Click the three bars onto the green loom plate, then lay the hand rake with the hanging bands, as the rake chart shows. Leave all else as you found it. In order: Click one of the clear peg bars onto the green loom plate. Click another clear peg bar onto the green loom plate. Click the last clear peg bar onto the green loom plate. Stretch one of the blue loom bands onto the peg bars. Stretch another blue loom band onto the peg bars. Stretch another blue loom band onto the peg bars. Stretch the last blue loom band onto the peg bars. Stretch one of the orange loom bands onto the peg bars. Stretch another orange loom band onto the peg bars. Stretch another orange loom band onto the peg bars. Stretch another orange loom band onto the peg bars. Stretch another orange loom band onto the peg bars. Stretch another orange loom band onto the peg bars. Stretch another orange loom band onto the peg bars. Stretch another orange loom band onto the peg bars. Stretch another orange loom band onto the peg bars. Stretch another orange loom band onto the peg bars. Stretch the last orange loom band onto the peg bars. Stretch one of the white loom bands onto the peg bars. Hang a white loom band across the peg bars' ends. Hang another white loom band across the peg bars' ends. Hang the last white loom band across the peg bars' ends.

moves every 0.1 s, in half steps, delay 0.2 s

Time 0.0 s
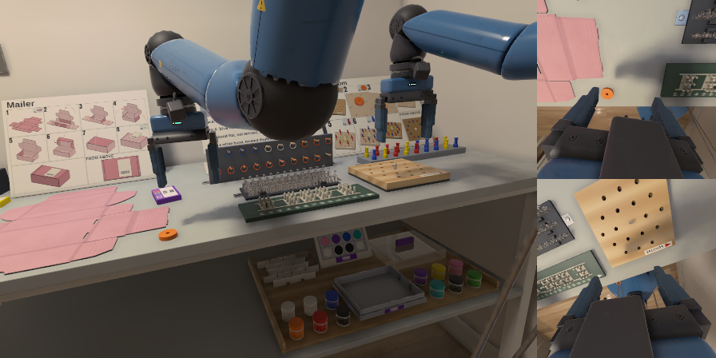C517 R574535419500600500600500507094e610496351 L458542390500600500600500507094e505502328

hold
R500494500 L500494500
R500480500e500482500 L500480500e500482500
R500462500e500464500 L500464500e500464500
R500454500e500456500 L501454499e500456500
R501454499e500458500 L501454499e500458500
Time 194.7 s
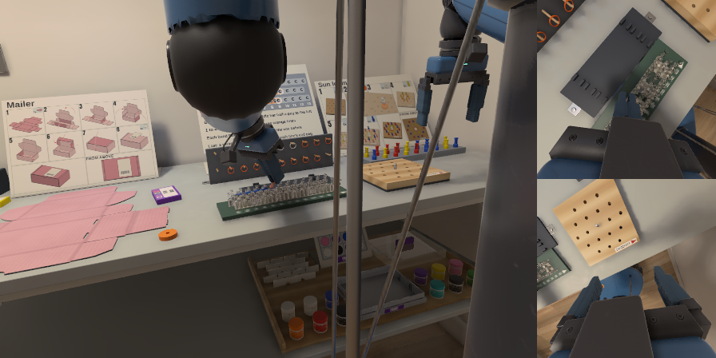C517 R594526413501599514600500498094e598495329 L502552418535588533570500428004e492495319

L504500496500494500500
L503500497500494500500
hold
L503500500
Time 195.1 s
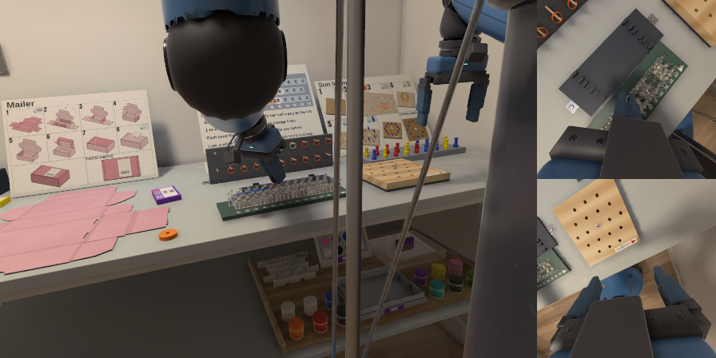C517 R594526413501599514600500498094e598495329 L502552417533588535573500432004e492495317

hold
hold
L501500501494500505500
L501500501488500511500
L501500501487500512500
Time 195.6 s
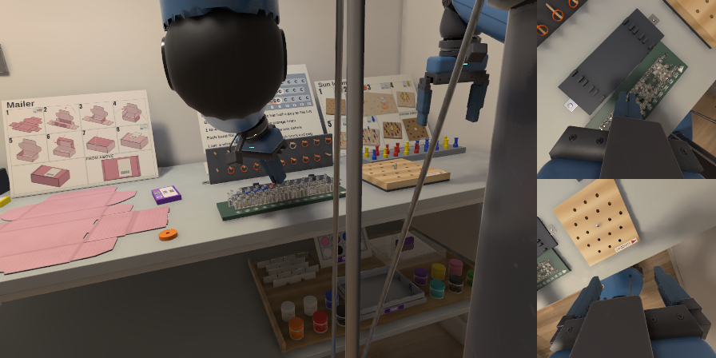C517 R594526413501599514600500498094e598495329 L503552417532588536575500434004e492495317

L501500501487500512500
L501500501487500512500
L500500500485500511500
L500500500485500511500
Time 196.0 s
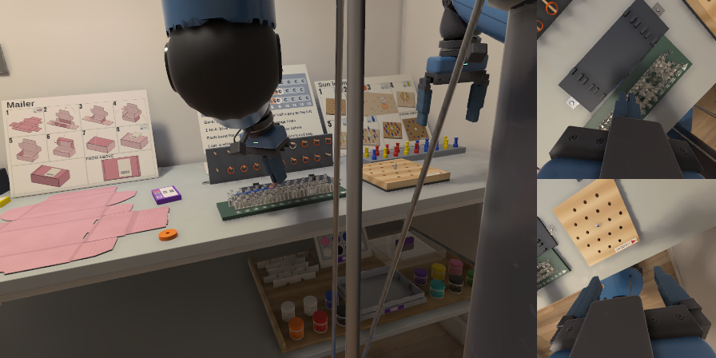C517 R594526413501599514600500498094e598495329 L503552417525592529575500434004e491495321

L501500501487500512500
L501500501485500514500
L501500501485500514500
L501500501487500512500
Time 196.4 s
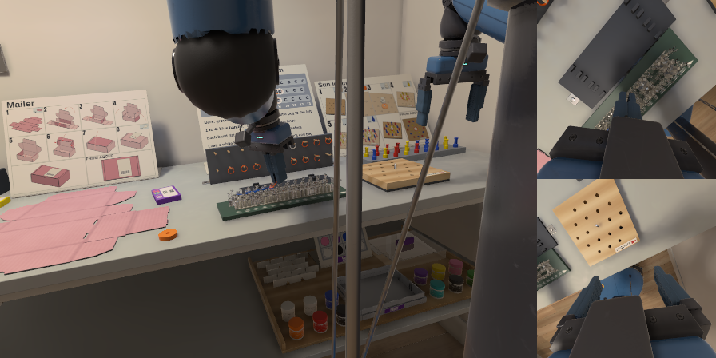C517 R594526413501599514600500498094e598495329 L503552417515597517575500434004e491495327

L500500500485500511500
L500500500484500512500
L500500500487500512500
L501500501493500507500
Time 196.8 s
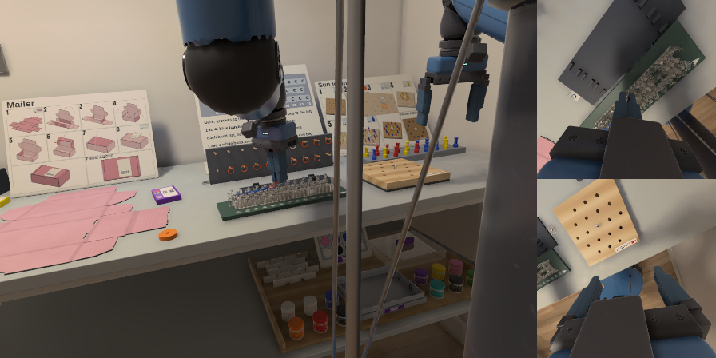C517 R594526413501599514600500498094e598495329 L503552417506600507575500434004e492495334

hold
hold
hold
L501498499500518500500
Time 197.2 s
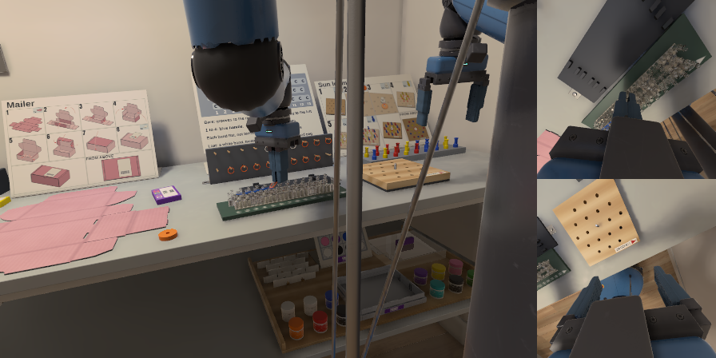C517 R594526413501599514600500498094e598495329 L503553417500600500575500434004e493494338

L501500499500536500500
L501500499500542500500
L501500499500544500500
L503500497500544500500
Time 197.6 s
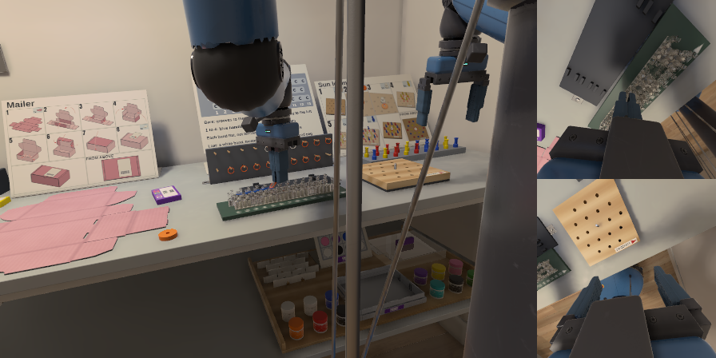C517 R594526413501599514600500498094e598495329 L503553417500600500562500422004e493494338

L503498497500542500500
L500498497500542500500
L500500497500542500500
L500500497500542500500
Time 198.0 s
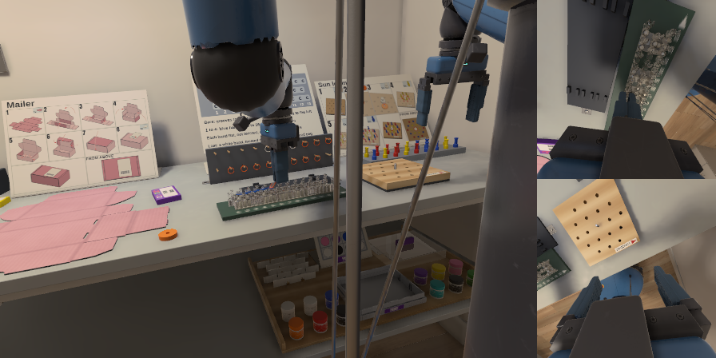C517 R594526413501599514600500498094e598495329 L503552416500600500533500406004e493495337

L500500497500542500500
L500500497500542500500
L497500497500542500500
L497500497500542500500
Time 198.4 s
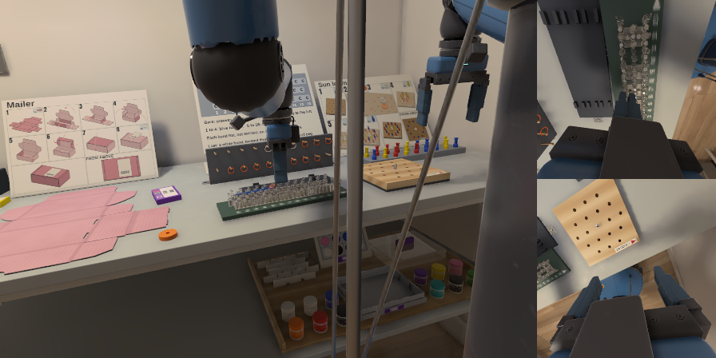C517 R594526413501599514600500498094e598495329 L503553416500600500501500400004e492495337

L500500497500542500500
L500500497500542500500
L497500497500542500500
L497500497500542500500
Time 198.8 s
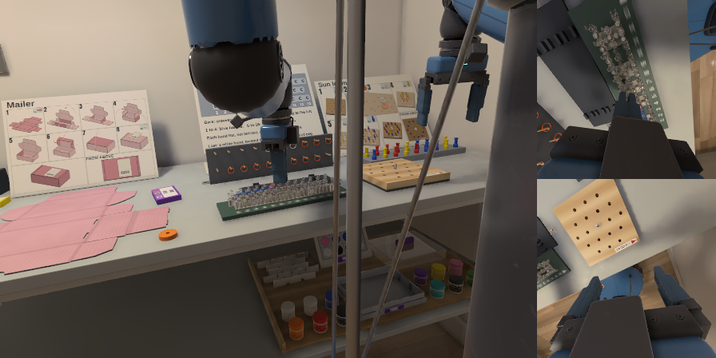C517 R594526413501599514600500498094e598495329 L503553415500600500472500404004e492495336

L497498497499540499500
L499498499500524500500
hold
L500500500500500500500
